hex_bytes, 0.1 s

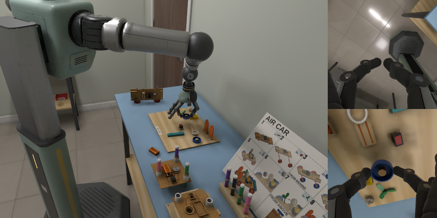R 133 678 1066, 0 100 1, -100 0 -6, 35, tips 0 -28 145, 23 89 140, 0 25 146, -23 88 140. L -555 346 1491, 0 100 0, 80 0 -60, 3, tips 0 11 145, 23 -101 131, 0 -9 146, -23 -101 131. Base. Camera 743, 1 52 86, 100 -2 0

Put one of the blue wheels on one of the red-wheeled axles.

7A78326EA800800800D5B8008008008007F28008008008008007EA80C7FC8037FE800800800F92800800800800800800800800800800800800800800800
